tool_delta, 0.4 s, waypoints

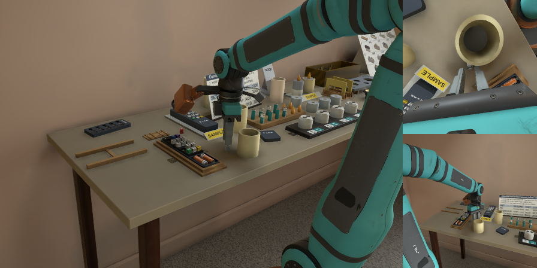R 91 430 980, 0 100 0, 12 0 -99, 23. Camera 470, 1 39 92, 100 -3 0

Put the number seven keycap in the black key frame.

R505501518500500504500
